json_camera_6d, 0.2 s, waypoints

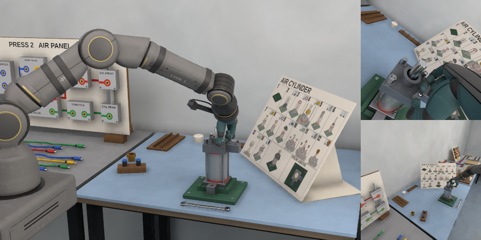R 119 69 1452, -12 93 35, 51 -25 83, 9, tips 15 23 90, 15 53 92, 5 36 57. Base. Camera 1414, -2 -96 -27
{"arm": {"position": [0.119, 0.069, 1.452], "rotation": [-0.855, -0.276, 0.439, 0.505, -0.247, 0.827], "gripper": 0.009, "thumb": [0.015, 0.023, 0.090], "index": [0.015, 0.053, 0.092], "middle": [0.005, 0.036, 0.057]}, "base": [0.000, 0.000, 0.000]}

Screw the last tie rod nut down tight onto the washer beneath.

{"arm": {"position": [0.119, 0.071, 1.452], "rotation": [-0.923, -0.242, 0.299, 0.360, -0.267, 0.894], "gripper": 0.009, "thumb": [0.015, 0.024, 0.091], "index": [0.014, 0.055, 0.092], "middle": [0.005, 0.036, 0.061]}, "base": [0.000, 0.000, 0.000]}
